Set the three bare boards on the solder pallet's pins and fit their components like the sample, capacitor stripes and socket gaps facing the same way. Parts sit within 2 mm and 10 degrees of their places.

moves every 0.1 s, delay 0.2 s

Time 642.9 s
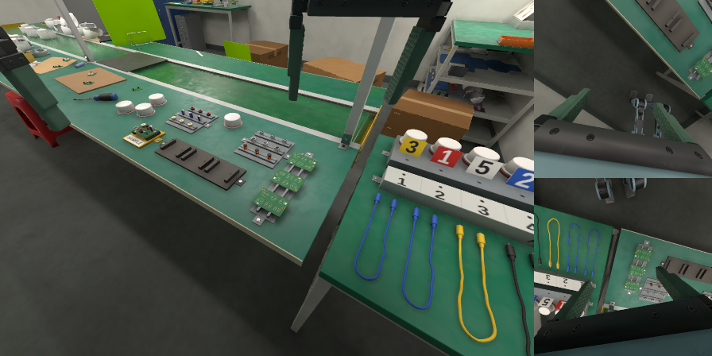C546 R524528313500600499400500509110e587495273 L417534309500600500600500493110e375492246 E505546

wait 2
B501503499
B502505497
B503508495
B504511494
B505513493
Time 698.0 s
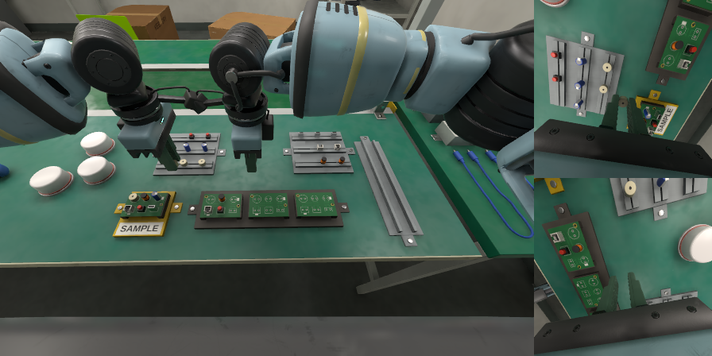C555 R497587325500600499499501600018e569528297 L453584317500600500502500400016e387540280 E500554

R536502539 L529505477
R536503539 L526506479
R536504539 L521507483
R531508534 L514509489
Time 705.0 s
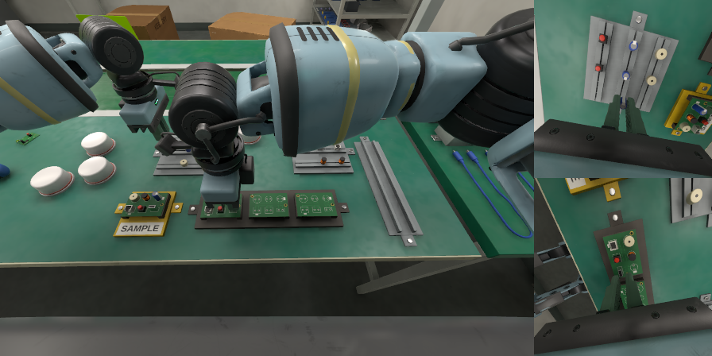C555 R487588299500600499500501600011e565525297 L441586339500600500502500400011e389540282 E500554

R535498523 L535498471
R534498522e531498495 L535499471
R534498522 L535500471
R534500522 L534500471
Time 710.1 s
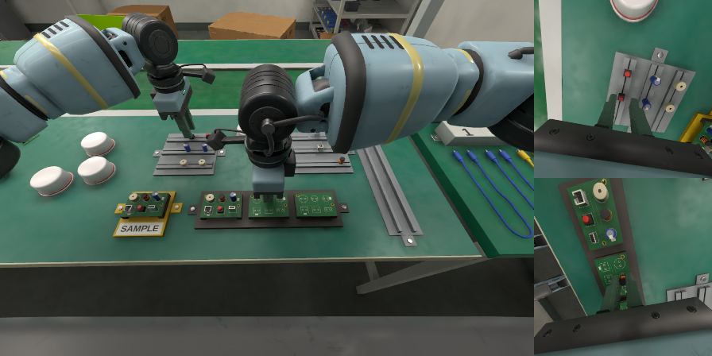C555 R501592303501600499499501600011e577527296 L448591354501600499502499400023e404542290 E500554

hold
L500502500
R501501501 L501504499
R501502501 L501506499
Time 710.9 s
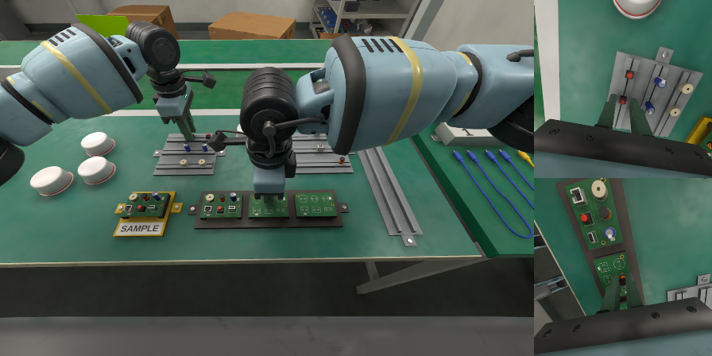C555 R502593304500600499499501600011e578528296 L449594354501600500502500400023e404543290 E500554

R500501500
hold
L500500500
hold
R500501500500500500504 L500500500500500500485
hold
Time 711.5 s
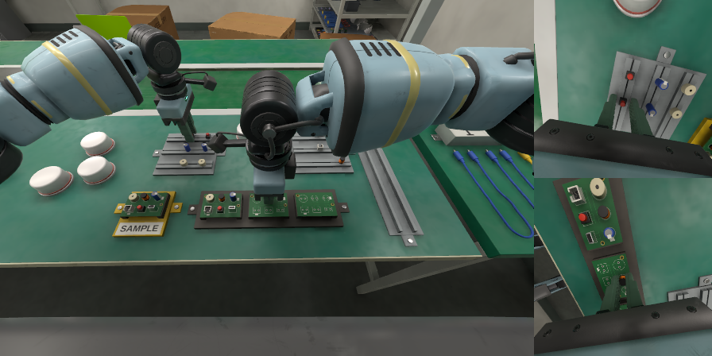C555 R502594304500600499499501600011e578528296 L449595354501600500502500400023e404543290 E500554

hold
hold
R500494500 L500495500
R500483500 L500487500
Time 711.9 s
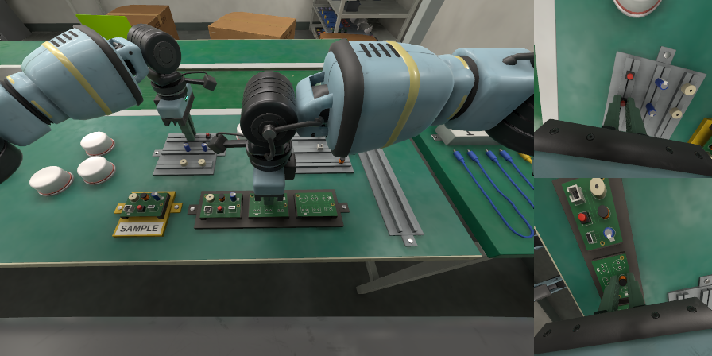C555 R502594304501600499499501600015e578528296 L449595354501600500502500400011e404543290 E500554

R503481503500507500500 L504479495
R508488509500519500500 L511475487
R514496516500532501508e511494497 L521479478
R518498520500544501500e513493496 L530488469
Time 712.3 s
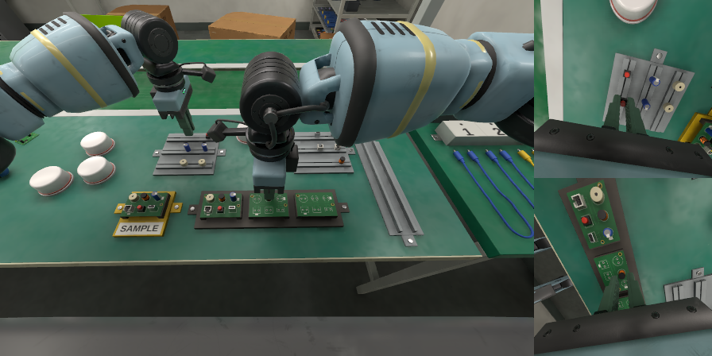C555 R503588305500600499512501599015e579525296 L451587351501600500502500400011e403540290 E500554

R519498521499550500500 L534496463
R519498522499552500500 L535497462
R519500522500553500500 L535501462
R519498522500552500500 L536499463499500500500e511499505
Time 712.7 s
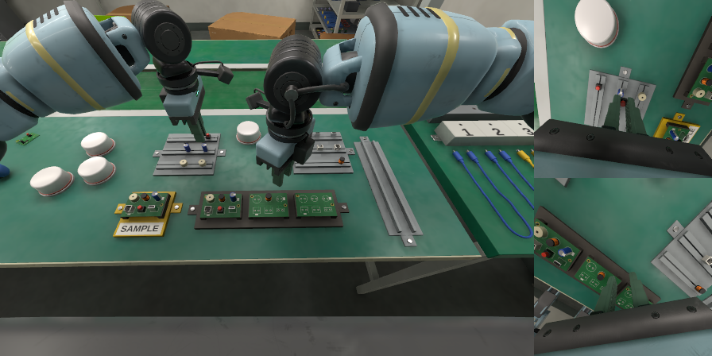C555 R511588315499600498574502568023e585524294 L464584337500600501502501400011e403539290 E500554

R519499522500552500500e510494496 L536500461e514498506
R519500522500552500500 L536500461
R519499522500553500500 L535501462
R519500523500553500500 L536501463
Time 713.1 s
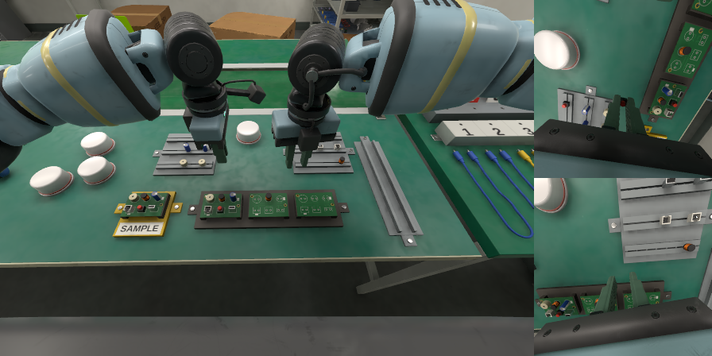C555 R519587324499600499600501496023e590522293 L480584320500600500502500400011e408539292 E500554

R519501523500552499500 L536503462
R520502522499552499500e502497498 L535505462
R520502522499552500500e503496498 L530506467
R519503522500552500500 L523506476
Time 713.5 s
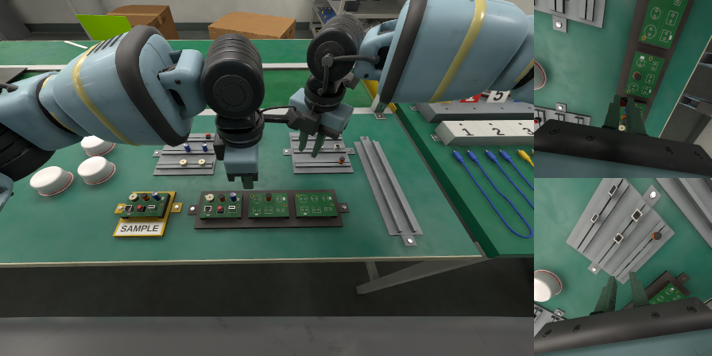C555 R528587334499600499568500427023e592522292 L495585304500600500502500400011e419541296 E500554

R517509520500546499500 L514508486
R514517516500535499500 L505510495
R509516511500521499500 L501508499
R504508505500509500500 L499504500
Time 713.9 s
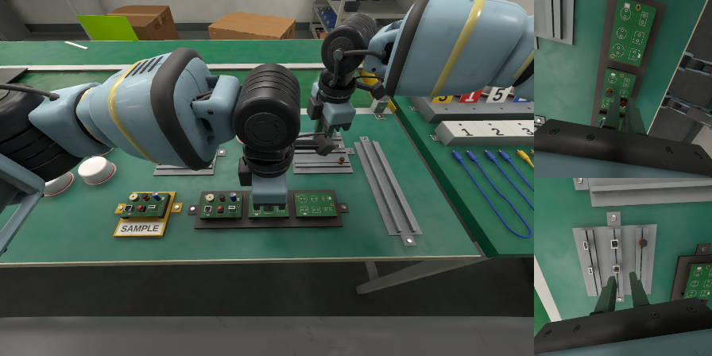C555 R535592342500600499509499400023e592523292 L502588297500600500502500400011e425543297 E500554

hold
R500500500
hold
R500501500 L500502500
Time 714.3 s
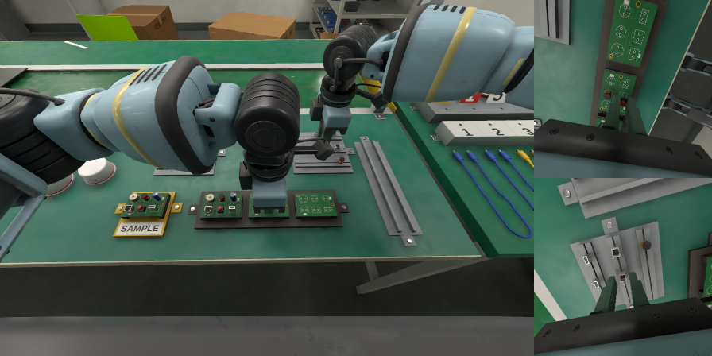C555 R536594343500600499501499400023e592524292 L502589297500600500502500400011e425543297 E500554

R500503500 L500506501
R500505500 L500507501
R500505500 L500506500e500500500
R500504500 L501504500
R500504500 L500504500
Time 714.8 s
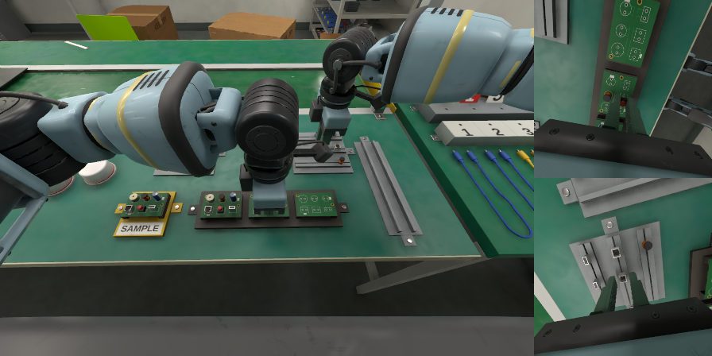C555 R536595344500600499501499400023e592525292 L502591297500600500502500400011e424544297 E500554

R500503500 L500504500
hold
hold
R500500500500500500486 L500500500500500500504
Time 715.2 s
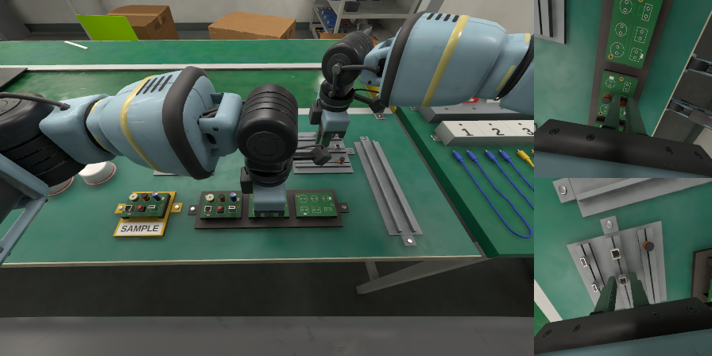C555 R536596343500600499501499400023e592526292 L502593297500600500502500400011e424545296 E500554

hold
hold
hold
R500498500 L500498500
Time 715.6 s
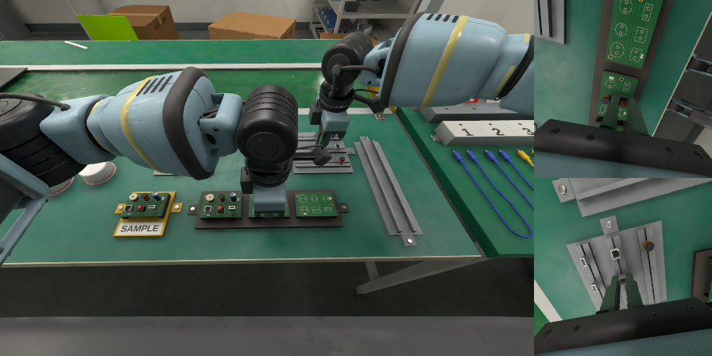C555 R536596343500600499501499400011e592526292 L502593297500600500502500400015e424545296 E500554

R500491500500500500497 L500489500
R499483499500498500500 L499480501
R493476492500487500500 L493483504
R487474485500474499500 L485491509500500500513
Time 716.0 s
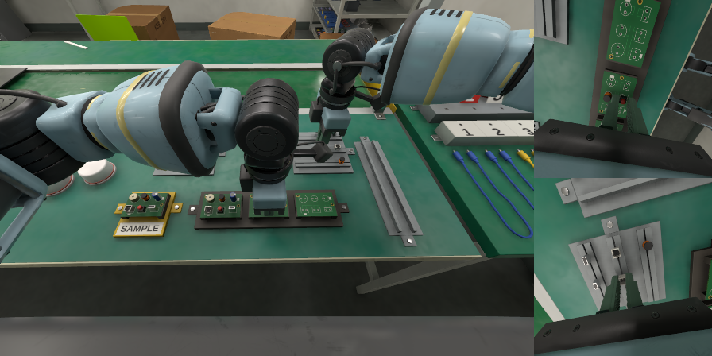C555 R536594343500600499501499400011e592525292 L502590297500600500502500400015e424544296 E500554

R481482479500461499500 L478497514
R478493475500452500500e497495500 L474498516
R478498474500448500500e495496501 L474499516
R478498474500448500500 L474498516
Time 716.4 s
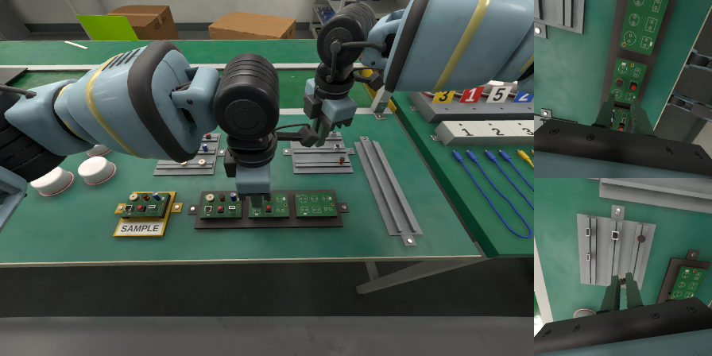C555 R530585336500600499544499410011e592521292 L495586302500600500502500400028e419541296 E500554

R477499474499448500500 L473498517
R477499474499448500500 L473499517
R477500474499447500500 L474500517e480497492
R478500474500447500500 L474500517e481496492
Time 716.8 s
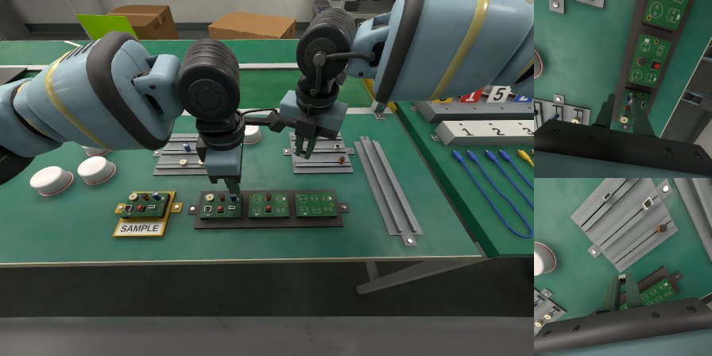C555 R519584324501600499597499476011e589520293 L482585309500600500502500400028e407541292 E500554

R477501474500448500500 L473500516
R477502474500448500500e487502504 L473500516
R477502475499448500500e485500504 L474500517
R478502475499448500500 L474501516
